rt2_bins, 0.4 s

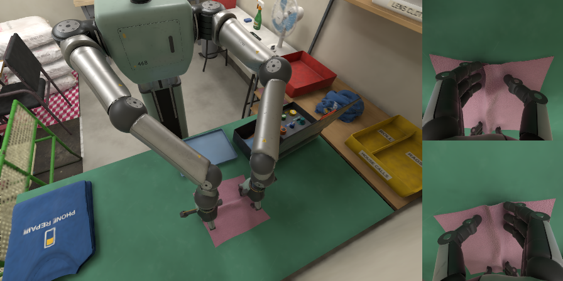R 627 12 19, -2 0 -100, -100 0 2, 40, tips 0 -29 145, 23 28 146, 0 28 146, -23 27 147. L 624 206 19, -3 0 -100, 100 0 -3, 40, tips 0 29 144, 23 -28 146, 0 -28 146, -23 -28 147. Base. Camera 828 -50 820, -55 21 -81, 36 93 0

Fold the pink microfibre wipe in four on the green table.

0 128 127 127 128 128 128 174 128 128 128 128 128 128 128 128 128 128 128 128 128 127 127 128 128 128 175 128 128 128 128 128 128 128 128 128 128 128 128 128 128 128
